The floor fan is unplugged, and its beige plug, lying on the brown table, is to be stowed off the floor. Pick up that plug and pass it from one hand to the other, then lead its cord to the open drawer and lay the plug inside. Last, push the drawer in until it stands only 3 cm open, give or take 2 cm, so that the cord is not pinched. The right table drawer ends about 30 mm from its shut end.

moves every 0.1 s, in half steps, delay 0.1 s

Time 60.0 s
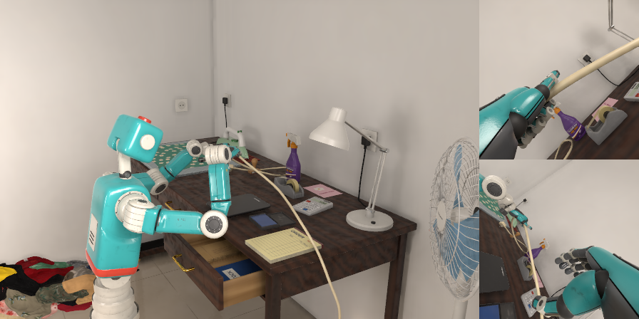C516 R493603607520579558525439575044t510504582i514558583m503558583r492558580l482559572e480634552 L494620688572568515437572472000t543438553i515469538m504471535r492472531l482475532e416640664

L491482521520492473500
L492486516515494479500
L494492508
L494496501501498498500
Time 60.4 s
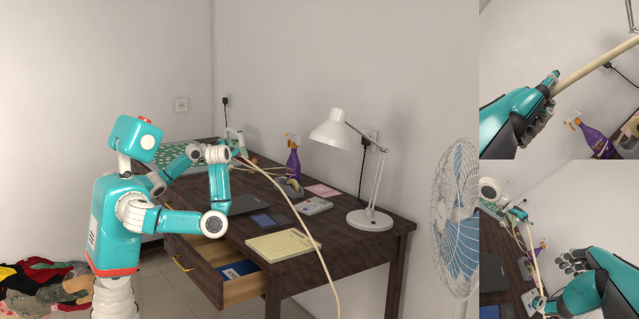C516 R493603607520579558525439575044t510504582i514558583m503558583r492558580l482559572e481634553 L494617693581551527452586481000t544438553i515469538m504471535r492472531l482475532e415643664

hold
hold
hold
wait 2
L494504492490504512500
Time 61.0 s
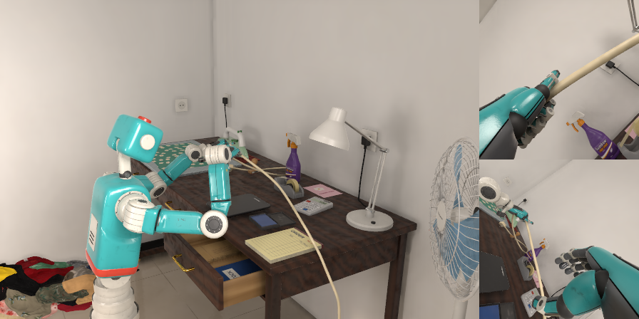C516 R493603607520579558525439575044t510504582i514558583m503558583r492558580l482559572e480634552 L494616693581551528453586481000t544438553i515469538m504471535r492472531l482475532e415643664

L490512484482508524500
L485516480477510530500
L485516480477510530500
L488514480479510532500
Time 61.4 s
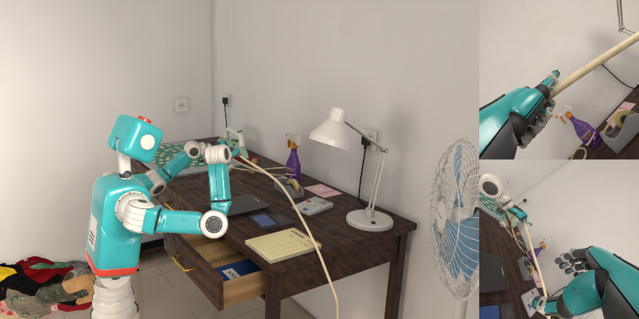C516 R493603607520579558525439575044t510504582i514558583m503558583r492558580l482559572e481634553 L492619690574564518440576475000t543438553i515469538m504471535r492472531l482475532e414641665

L488514480479512532500l500499499
L488516480479512532500
L488516480479510532500
L490516478479510532500
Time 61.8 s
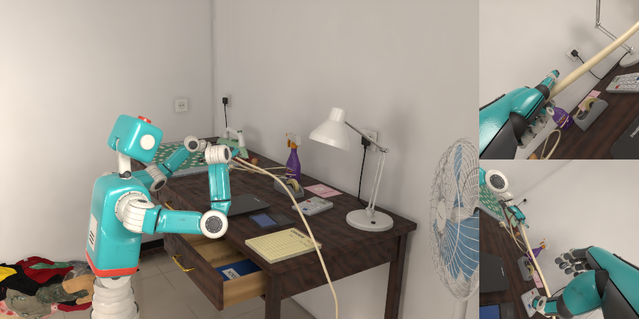C516 R493603607520579558525439575044t510504582i514558583m503558583r492558580l482559572e481634553 L490623686558581501423556470000t543437552i515469538m504471534r492472531l481475532e415636665

L490516478477510530500l500499499
L490516481477510530500
L490518481479510532500
L488518480479510532500l500499499
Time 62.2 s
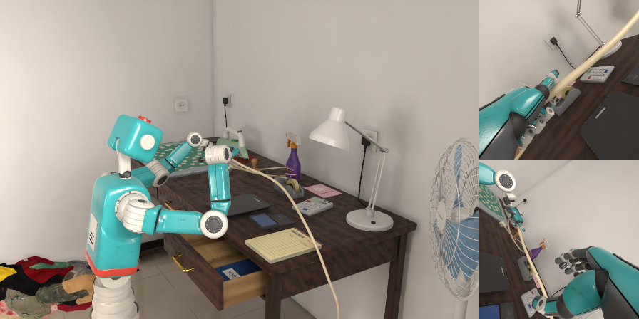C516 R493603607520579558525439575044t510504582i514558583m503558583r492558580l482559572e481634553 L488627682537591483410531469000t543437552i515470538m503471534r492472531l481475531e419631664

L490518478479510532500
L488518480479510532500
L488516480481510529500l500499499
L490510484487506518500
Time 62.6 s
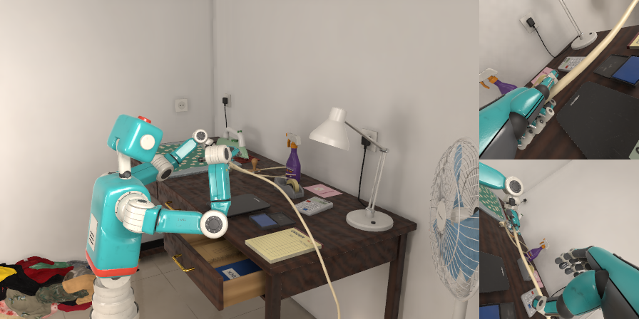C516 R493603607520579558525439575044t510504582i514558583m503558583r492558580l482559572e480634552 L486632678513593466404504473000t543437552i515470538m503471534r492472531l481475531e423623660

L492504491
Ll500499499
hold
hold
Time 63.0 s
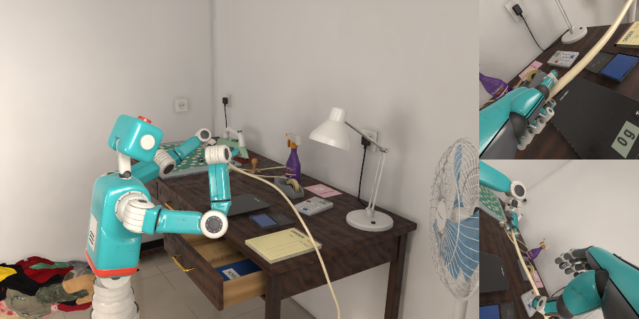C516 R493603607520579558525439575044t510504582i514558583m503558583r492558580l482559572e480634552 L485633676505592461403495476000t543437552i515470538m503471534r492472531l481475530e426618657

hold
Lt498502504i500500497m500500498r500499500
Lt496503507
hold
Lt495502505m500499499l500499499
Lt494501504
hold
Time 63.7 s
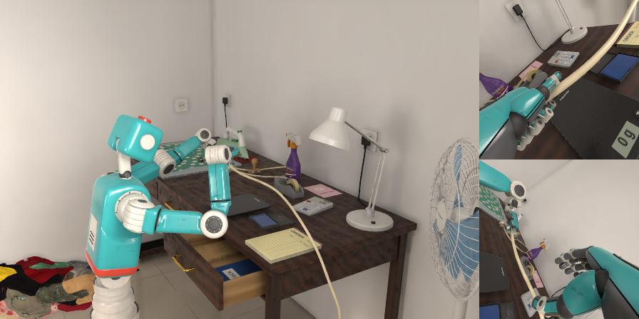C516 R493603607520579558525439575044t510504582i514558583m503558583r492558580l482559572e480634552 L485633676505592461403495476000t543440556i515470537m503472533r492473530l481476530e426618657

hold
Lt496500503
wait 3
Lt496498500
Lt494499502
Lt493500504
Lt495501504
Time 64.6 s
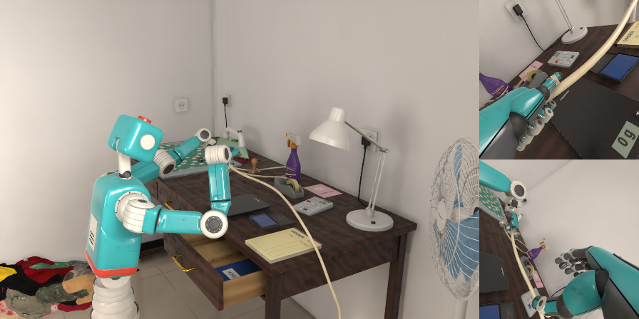C516 R493603607520579558525439575044t510504582i514558583m503558583r492558580l482559572e480634552 L485633676505592461403495476000t543440556i515470536m504472533r492473530l481476530e426618657

hold
Lt494500503
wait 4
L496494502507498488500
L499486507515494476500
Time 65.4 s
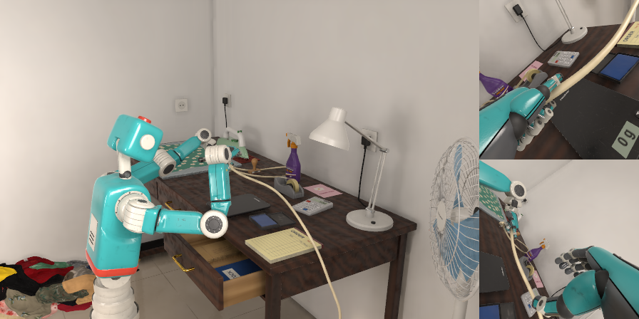C516 R493603607520579558525439575044t510504582i514558583m503558583r492558580l482559572e480634552 L486633676506592461403496476000t543441557i515470536m504472533r492473530l481476530e426618657

L501484511517492470500t495499502
L501484511516492472500
L503484513517492473500
L504484514519490471500
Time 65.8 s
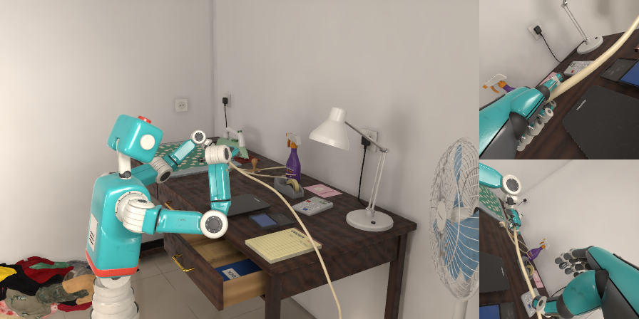C516 R493603607520579558525439575044t510504582i514558583m503558583r492558580l482559572e480634552 L487629680527593474406519471000t543441557i515470536m504472533r492473530l481476530e421627662

L503484513517490470500
L503486513517492470500t494499503
L504484514516492472500
L504484514516492472500t493499503
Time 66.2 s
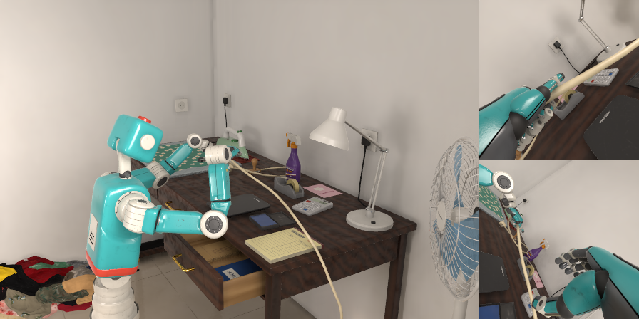C516 R493603607520579558525439575044t510504582i514558583m503558583r492558580l482559572e480634552 L490626683547587489415542469000t545442558i515470536m504472532r492473530l481476530e418633664

L504484514519492471500t491498503
L503486515519492471500t490498503
L504486514516492472500e493516499
L504486514516490472500e496514499
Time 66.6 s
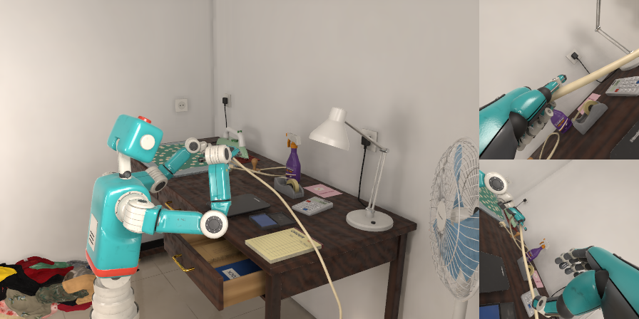C516 R493603607520579558525439575044t510504582i514558583m503558583r492558580l482559572e480634552 L492623687565576503428563471000t544444560i515470537m503472532r492473530l481476530e416638665

L504484514519490471500
L504486514517492473500t492497501
L502492507510496482500
hold
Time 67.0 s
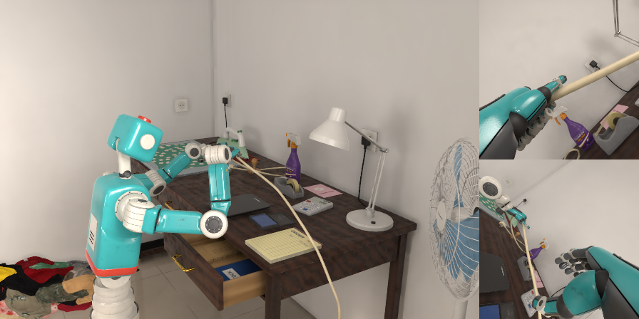C516 R493603607520579558525439575044t510504582i514558583m503558583r492558580l482559572e480634552 L494620690578561516443579476000t543444560i515470537m503472532r492473530l481476530e414642665

Lt493497501
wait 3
Lt492497501
hold
Rt500499500i500502500m500501500r500499500
Rt500495501i501506501m500504501r500489497l501495501
Rt500491500i502509500m500508500r501474486l502481499 Lt493497501
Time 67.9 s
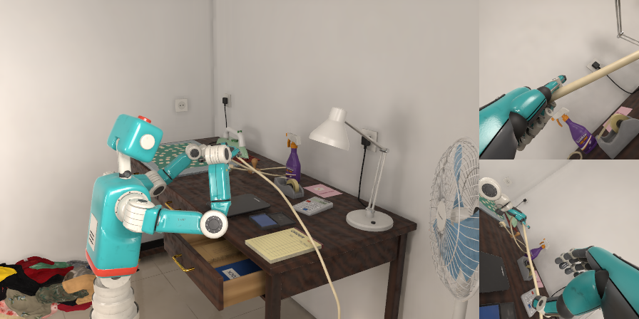C516 R493603607520579558525439575044t510504582i514558583m503558583r492558580l482559572e480634552 L494620690578560516444579476000t543444560i515470537m503472532r492473530l481476530e414642664

Rt500491499i502509499m501510500r501472473l505467485
Rt500494499r500482468l504473470
Rr500495479l502488471
Rr500499493l500500484
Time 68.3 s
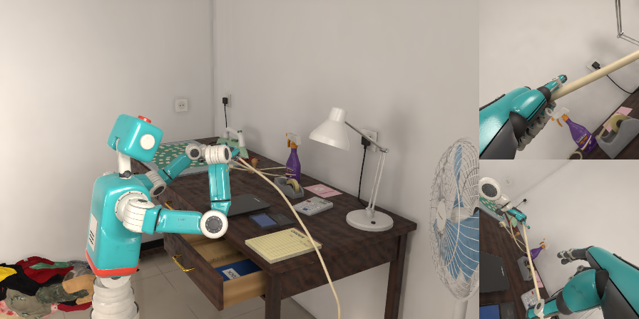C516 R493603607520579558525439575063t510494582i516569582m504568583r493527554l486526557e480634552 L494620690578560516444579476000t544444560i515470537m503472532r492473530l481476530e414642664

Rm500501500r500500499l500502495
R501502506502502501500t500506501i500495501m500495500r501499498l500500497 Lt491497502
R518516531506514502500t500507501i500488501m500488500l500500498
R537532559512530505500i500494500
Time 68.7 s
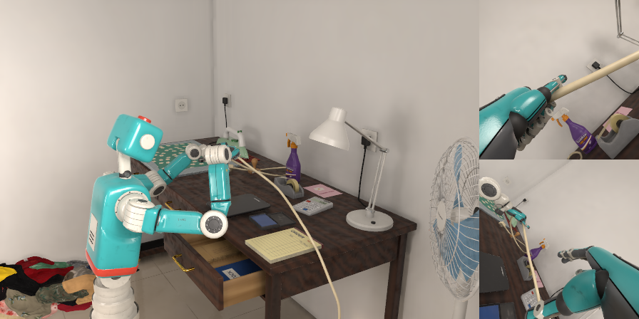C516 R494603608520579558526438575063t510494582i516568583m504568583r493527545l486526540e480634553 L494620690578560516444579476000t544444560i515470537m503472532r492473530l481476530e414642664

R544540573513536506500t500504500i500497500m500496500 L496498499
R547540575513536506500t500503500i500498500m500498500 Lt490496502
R547540575513538506500t500503500i500497500
R547542575513538506500i499500500m500498500 Lt489496502
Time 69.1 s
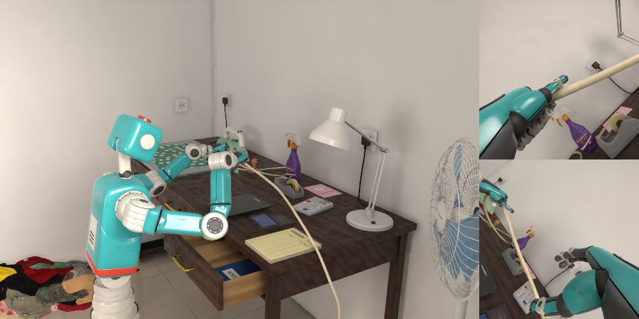C516 R503610622530575559544434561048t510501582i516560583m504559583r494526544l486526539e479640560 L494620690578560516444579476000t545445561i515470537m503472532r492473530l481476530e414642664

R547540575515538507500t501512500i500496500m500494499r500501499l500500499 Lt486495502
R547542575514536509500t500504500i500498500m500498500l501500500e482496556
R546550570509526505500t501513499i500492500m500494499r500500499l500500499e488484542
R545554561507518501500t500495499i500501499m500504500r500500501l500500501e485484540
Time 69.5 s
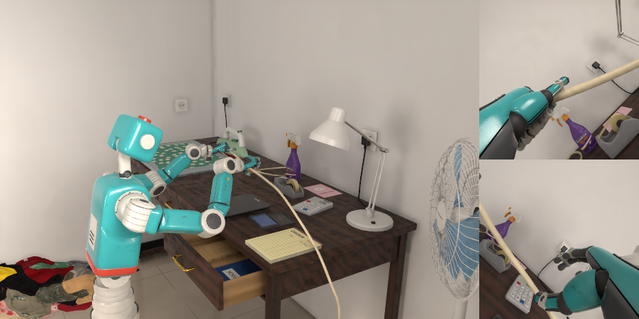C516 R514620638542571556562433540036t510509583i515556583m504554582r494527543l486526539e475642572 L494620690578560516444579476000t544446563i515470537m503472532r492473530l481476530e414642664

R534548544 Lt489495501
R522536526i500504500
R509520511
Lt487494501
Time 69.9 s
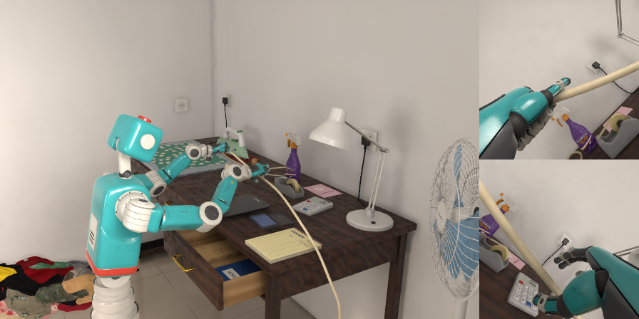C516 R522630649546570555565432533042t510505582i515557582m504558582r494527544l486526540e473640579 L494620690578560516444579476000t544448564i515470537m503472532r492473530l481476530e414642664

Lt486494501
R498498496
Lt486494501
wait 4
R498498496
hold
hold
R495498496
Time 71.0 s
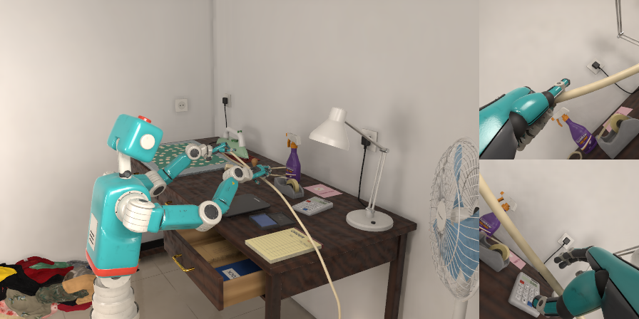C516 R523630649546570555565432533044t510504582i515558583m504558582r494527544l486526540e472640579 L494620690578560516444579476000t543448564i515470537m503472532r492473530l481476530e414642664

hold
R495504496t500507500i500496499m500495500
R493512496i500496499
R493514496i500495500m500495500
Rt500504500i500495500m500495500
R495500496t500504500m500495500
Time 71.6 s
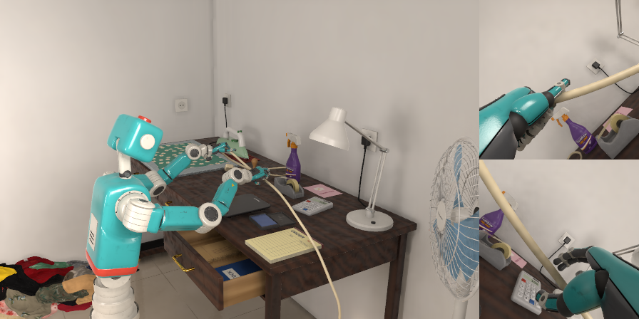C516 R522633649546570555565432533033t510510582i515553582m504553583r494527544l486526540e472641579 L494620690578560516444579476000t543448564i515470537m503472532r492473530l481476530e414642664

Rt500504500i500495500m500495500
Rt500503500m500495500
Rt500503500i500496500m500495500
Rt500503500i500496500m500495500
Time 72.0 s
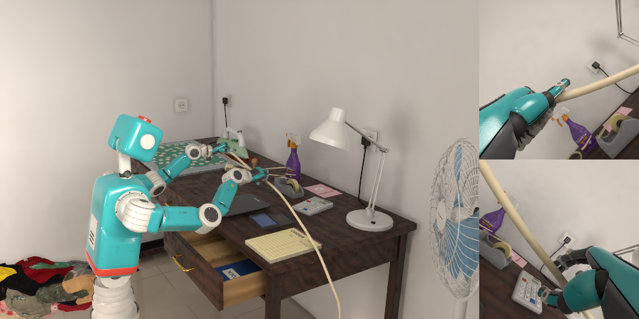C516 R522633649546570555565432533023t510514582i515548582m504547583r494527544l486526540e472642579 L494620690578560516444579476000t543448564i515470537m503472532r492473530l481476530e414642664

Rt500503500i500496500m500495500
Rt500503500i500496500m500495500
Rt499503500i500496500m500495500
Rt499503500i500496500m500495500
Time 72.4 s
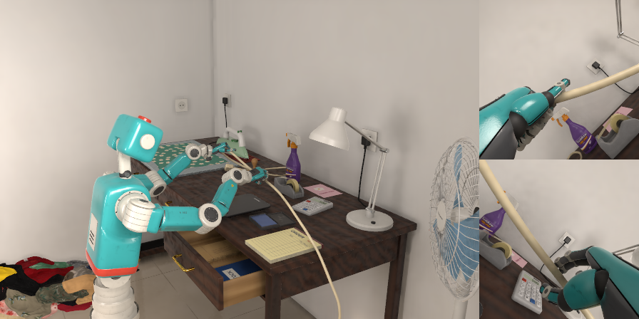C516 R522633649546570555565432533014t510518582i515543582m504541583r494527544l486526540e472642579 L494620690578560516444579476000t543448564i515470537m503472532r492473530l481476530e414642664

Rt500498500i500496500m500495500
Ri500496500m500495500
Ri500496500m500496500
Ri500495500m500495500
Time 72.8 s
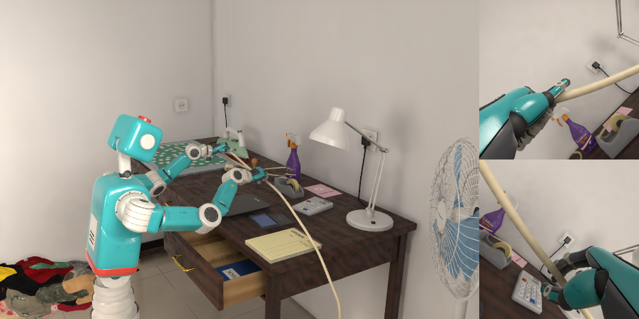C516 R522633649546570555565432533009t510518582i515538583m504535583r494527544l486526540e472642579 L494620690578560516444579476000t543448564i515470537m503472532r492473530l481476530e414642664

Ri500495500m500495500
Ri500495499
Ri500494498
Rt500505500i499497499m500498499
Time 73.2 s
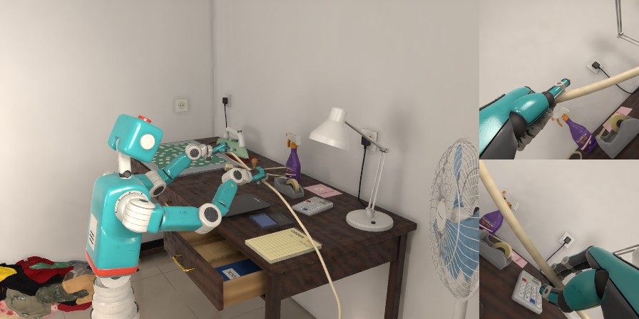C516 R522633649546570555565432533005t510517582i516533583m504529583r494527544l486526540e472642579 L494620690578560516444579476000t543448564i515470537m503472532r492473530l481476530e414642664

Rt501514497i498495498m499495496r500500498l500500499
Rt500505500i499498499m500499500r500500499
Rt500504500m500501501 Lt496494496i500497511m500497514r500497514l500496510
Rt500508498i498497499m499497499 Lt501490488i500495515m500490524r500491523l499490515
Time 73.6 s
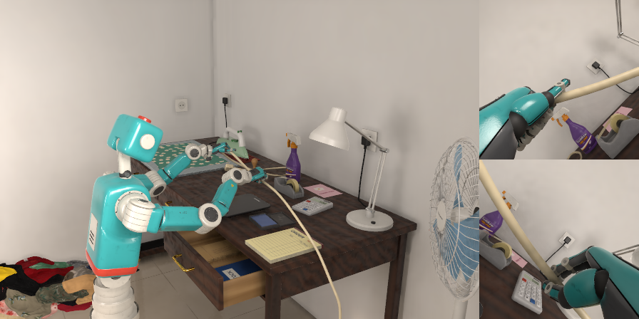C516 R522633649546570555565432533000t510521582i516531582m504527582r494527543l486526539e472642579 L494620690578560516444579476000t543448564i515470537m503472532r492473530l481476530e414642664

Rt502518492i497492496m498492494r500500499l500500499 Lt499488486i500493515m500487523r500489522l499489514
R496498499500500500500t503526487i495488494m497489492r500500498l501500498 Lt494490491i500492509m500494509r500494509
Lt497496498m500501498r500501498l500496502
Rt503524488i498488494r500500498 Lt499500501i500498501m500500499r500500499l500498501
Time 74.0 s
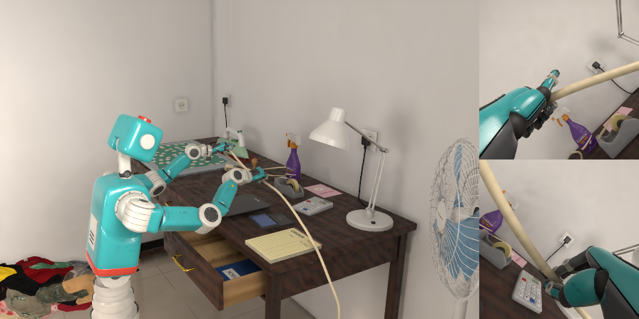C516 R522633649546570555566432533000t510523581i513530582m504526581r494527542l486526538e472642579 L494620691579560516444579476000t543436551i515464553m503462556r492464553l480466546e414642664

Ri496489494l500500498 Lt500501501i500500499m500501498r500501499l500500499
Rr500500498 Lt501501501i500501498m500501497r500501498
Lt499500500i500502497r500501497
Rr500500498l500500499 Li500502496m500501496r500501497l500501498
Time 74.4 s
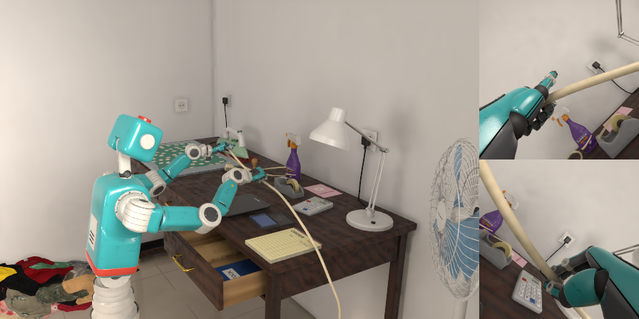C516 R522633649546570555566432533000t510523581i516530582m503525581r494527540l486526536e472642579 L494620691578560516444579476000t541436552i515463554m503464553r492466550l480465546e414642664

Lt500501500m500501496r500501497
Rl500501499 Lt498499500i500501496m500501496r500501497
Rr499501499 L495500503t496499500m500500497r500500497
L486502517498502499500i500501497m500500497r500500498l500500499
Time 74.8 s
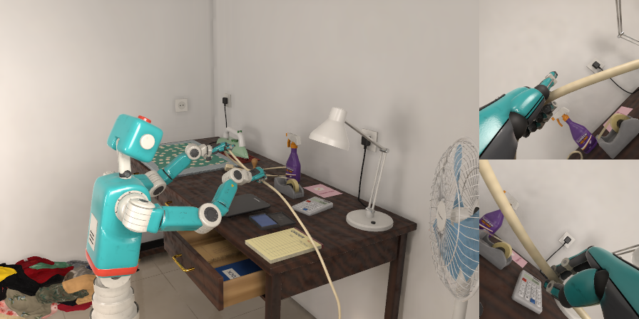C516 R522633649546570555565432533000t510523581i516530582m503525581r494527538l486526535e472642579 L494620691578560516444579476000t541436552i515465550m503466547r492468546l480466545e414642664

L476506532495502496500r500500498
Rr500501499l500501499 L466506547494504495500t499499499
L458506556493506496500t499499499
L457506561491506495500m500500499
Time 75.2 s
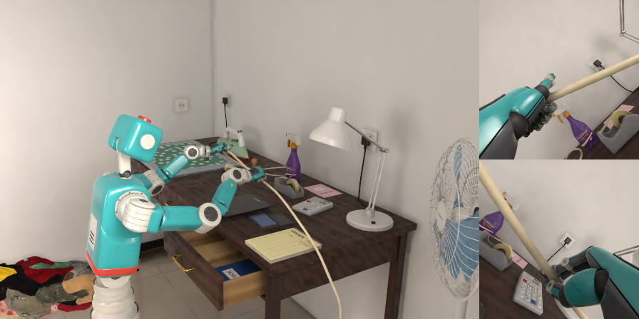C516 R522632650545570555565432533000t510523581i516531582m503525581r493528537l486527534e472641579 L491622696579559513445580476000t536434552i515466548m503466545r492468544l481466544e412642666

Rt500522488i494486493 L453504565490504494500
Rt496517491 L451504566490504494500t501501500
L455500551492504494500t502501501
R498498496500500500500 L497498495500500500500t503501501
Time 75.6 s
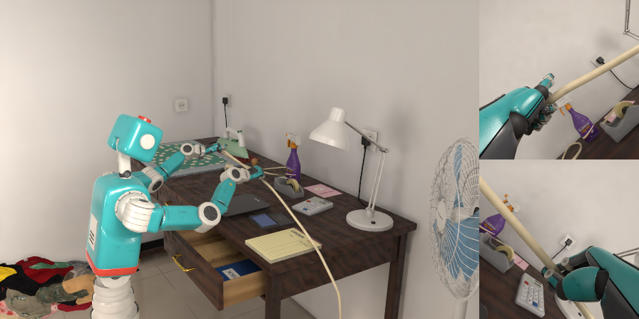C516 R520632652545570556565431533000t524531578i517533583m503523579r493528537l486528533e471641581 L485625708581559507444579474000t536434551i515466549m503467545r492468544l484466546e412638667

Rt485517492
Rm499496497
R497498495 Lt501501500
hold
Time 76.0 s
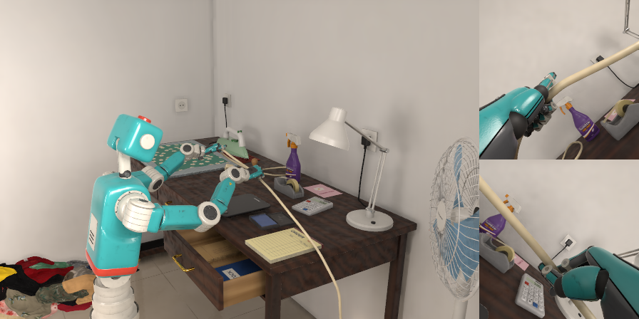C516 R520632652545570555565431533000t529530578i515529582m502520577r493528537l486528533e471641581 L485625708580559507444579475000t539435552i515466547m503467544r492468543l482467545e412638667

hold
Lt501500500
hold
hold
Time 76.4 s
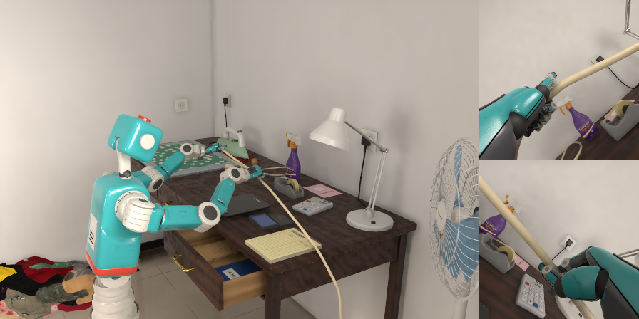C516 R520632652545570556565431533000t529530578i515529582m502520577r493528537l486528533e471641581 L485626708581559507444579474000t540436552i515466547m503467544r492468543l482467545e412638667

Lt501501500
Lt508506501i499506499m500506501r502507499l500504500
Lt516514499i499508498l501507500
Lt519518499i499508499m501506501r501506500l501507500
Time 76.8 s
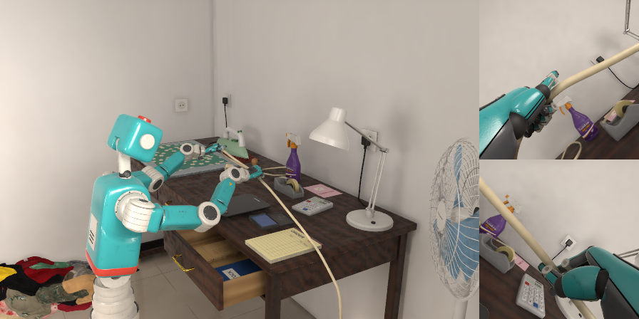C516 R520632652545570556565431533000t529530578i515529581m502520577r493528537l486528533e471641581 L485626708581559507444579474000t544439552i514470547m503470545r493471544l483469546e412638667

Lt525531495i499505501m501505503r501504503l502507499
Lt523539490i499504503m500504504r500504504l501505501
Lt517540487i499503505m500503505r500503504l501504502
Lt508530488i500502505r500503505l500502504
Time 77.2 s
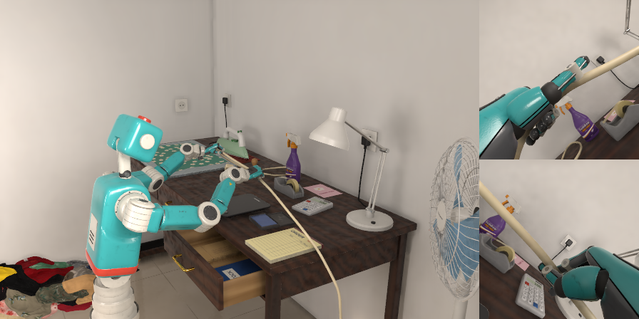C516 R520632652545570556565431533000t529530578i515529581m502520577r493528537l486528533e471641581 L485625708581559507444579474000t574475546i513477549m504476549r494478547l485478547e412638667

Lt502517493i500502505l500501505
hold
hold
hold
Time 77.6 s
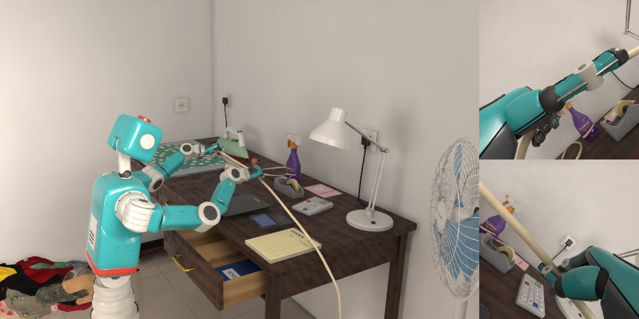C516 R520632652545570556565431533000t528530577i515529581m502520577r493528537l486528533e471641581 L485625708581559507444579474010t578498537i513480554m504477552r494480551l485479552e412638667

hold
hold
L496498492
L498498490
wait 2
